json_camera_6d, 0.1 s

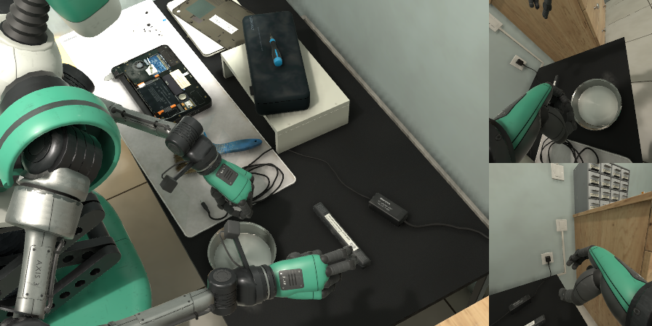R 158 166 1315, 58 -14 80, 80 -7 -60, 50, tips 15 15 124, 24 79 125, 6 79 125, -10 41 66, -22 39 59. L -21 109 1558, 7 60 79, -89 -33 33, 0, tips 18 -40 106, 20 -51 108, 6 -44 68, -10 -41 61, -21 -40 55. Camera 1412, -6 -60 -79
{"right": {"position": [0.158, 0.166, 1.315], "rotation": [-0.143, -0.987, -0.074, 0.800, -0.071, -0.596], "gripper": 0.050, "thumb": [0.015, 0.015, 0.124], "index": [0.024, 0.079, 0.125], "middle": [0.006, 0.079, 0.125], "ring": [-0.010, 0.041, 0.066], "little": [-0.022, 0.039, 0.059]}, "left": {"position": [-0.021, 0.109, 1.558], "rotation": [-0.460, 0.725, -0.512, -0.885, -0.330, 0.328], "gripper": 0.000, "thumb": [0.018, -0.040, 0.106], "index": [0.020, -0.051, 0.108], "middle": [0.006, -0.044, 0.068], "ring": [-0.010, -0.041, 0.061], "little": [-0.021, -0.040, 0.055]}}

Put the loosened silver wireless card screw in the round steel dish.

{"right": {"position": [0.158, 0.166, 1.315], "rotation": [-0.143, -0.987, -0.075, 0.800, -0.071, -0.596], "gripper": 0.050, "thumb": [0.015, 0.015, 0.125], "index": [0.024, 0.079, 0.125], "middle": [0.006, 0.079, 0.125], "ring": [-0.010, 0.041, 0.066], "little": [-0.021, 0.039, 0.059]}, "left": {"position": [-0.008, 0.151, 1.554], "rotation": [-0.521, 0.695, -0.495, -0.851, -0.381, 0.361], "gripper": 0.000, "thumb": [0.019, -0.044, 0.104], "index": [0.020, -0.048, 0.106], "middle": [0.006, -0.044, 0.068], "ring": [-0.010, -0.041, 0.061], "little": [-0.021, -0.040, 0.055]}}
